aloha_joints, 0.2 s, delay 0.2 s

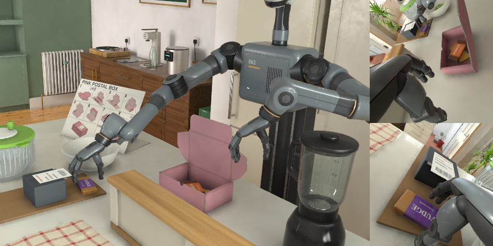R joints 56 32 -65 44 41 -39 57, 786 -271 957, 7 6 -100, 96 -26 5, 80, tips 17 -2 124, 28 94 125, 6 95 125, -17 95 121. L joints 23 74 -16 121 88 -74 -13, 509 258 1151, -7 11 -99, -57 81 13, 71, tips 17 -3 123, 28 -90 125, 6 -90 125, -16 -90 121. Torso joints 813. Base. Camera 1497 1010 1644, -65 -70 -31, -74 67 4
[0.404, 1.291, -0.280, 2.117, 1.534, -1.290, -0.226, 0.73, 0.017, -0.003, 0.123, 0.028, -0.090, 0.125, 0.006, -0.090, 0.125, -0.016, -0.090, 0.121, 0.983, 0.563, -1.128, 0.768, 0.719, -0.674, 0.997, 0.83, 0.017, -0.002, 0.124, 0.028, 0.094, 0.125, 0.006, 0.095, 0.125, -0.017, 0.095, 0.121, 0.813, 0.000, 0.000, 0.000]

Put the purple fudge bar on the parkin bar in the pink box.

[0.404, 1.291, -0.280, 2.116, 1.534, -1.290, -0.227, 0.73, 0.017, -0.003, 0.123, 0.028, -0.090, 0.125, 0.006, -0.090, 0.125, -0.017, -0.090, 0.121, 1.001, 0.483, -1.156, 0.636, 0.720, -0.638, 0.976, 0.84, 0.017, -0.002, 0.124, 0.028, 0.094, 0.125, 0.006, 0.095, 0.125, -0.017, 0.095, 0.121, 0.813, 0.000, 0.000, 0.000]
